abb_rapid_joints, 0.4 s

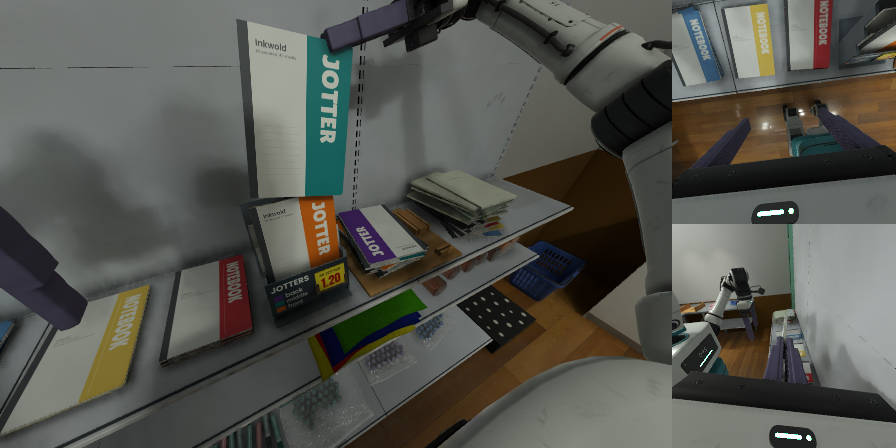R joints 125 53 -99 60 -9 90 -48, 492 -219 437, 3 96 -27, 97 -10 -22, 5. L joints 149 39 -109 107 -43 97 -117, 334 166 263, 0 0 -100, 0 -100 0, 128. Torso joints 392. Base. Head -28 36. Camera 147 -41 417, 71 -38 -59, -47 -88 0
T_ROB_R: MoveAbsJ [125.2,53.3,-99.4,59.5,-9.3,89.8,-48.4], vmax, fine, tool0;
T_ROB_R: g_MoveTo 4.8;
T_ROB_L: MoveAbsJ [148.6,39.2,-109.4,106.9,-42.6,97.5,-117.0], vmax, fine, tool0;
T_ROB_L: g_MoveTo 128.0;
Set_torso [392.2];
Set_base [0.0,0.0,0.0];
Set_head [-27.9,36.2];

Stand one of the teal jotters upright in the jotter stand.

T_ROB_R: MoveAbsJ [122.8,34.9,-98.0,34.0,-11.5,103.0,-55.0], vmax, fine, tool0;
T_ROB_R: g_MoveTo 0.0;
T_ROB_L: MoveAbsJ [148.6,39.2,-109.3,106.8,-42.5,97.5,-117.0], vmax, fine, tool0;
Set_base [-0.1,0.0,0.0];
Set_head [-27.8,36.3];
